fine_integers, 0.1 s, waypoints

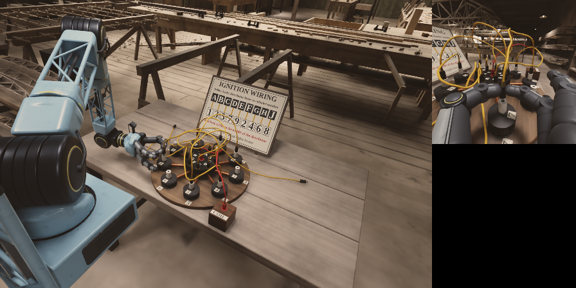R 574 121 976, 20 -98 0, -98 -20 0, 5, tips 0 -17 158, 30 96 176, 0 12 161, -30 97 176. Base. Camera -121 -454 1621, 75 35 -56, 46 -88 6
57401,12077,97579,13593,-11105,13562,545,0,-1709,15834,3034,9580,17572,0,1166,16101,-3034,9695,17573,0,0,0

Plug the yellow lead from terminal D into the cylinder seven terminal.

57306,12032,96502,13545,-11079,13498,0,0,77,14627,3034,9625,17543,0,-1543,14179,-3034,9658,17590,-80,-2,0
